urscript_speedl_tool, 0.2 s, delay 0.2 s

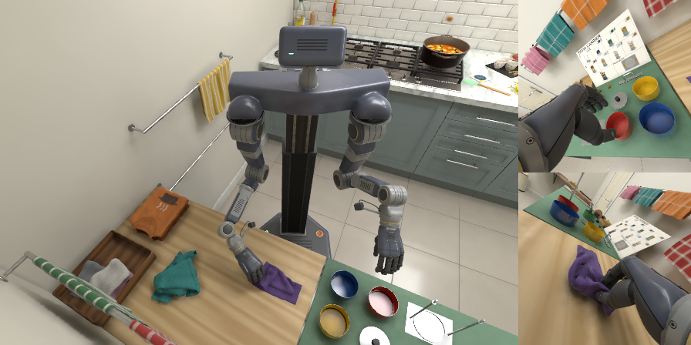R -59 1089 398, 24 93 -28, 61 -37 -71, 4, tips 15 34 125, 22 54 126, 4 52 126, -12 48 122, -28 49 109. L 356 896 365, -3 98 -18, 15 18 97, 47, tips 15 -16 125, 21 -78 125, 4 -78 125, -13 -78 122, -28 -80 109. Base. Camera 1899, -4 75 66, 100 6 0

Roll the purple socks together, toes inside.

speedl(in_tool([0.012, 0.029, -0.029, 0.47, 0.03, -0.14]), a=5) # right
rq_move(255) # right
set_thumb([0.000, 0.000, 0.000]) # right
set_index([0.000, 0.000, 0.000]) # right
set_middle([0.000, 0.000, 0.000]) # right
set_ring([0.000, 0.000, 0.000]) # right
set_little([0.000, 0.000, 0.000]) # right
speedl(in_tool([0.000, 0.000, 0.000, 0.00, 0.00, 0.00]), a=5) # left
rq_move(130) # left
set_thumb([0.000, 0.000, 0.000]) # left
set_index([0.000, 0.000, 0.000]) # left
set_middle([0.000, 0.000, 0.000]) # left
set_ring([0.000, 0.000, 0.000]) # left
set_little([0.000, 0.000, 0.000]) # left
set_base([0.000, 0.000, 0.00])
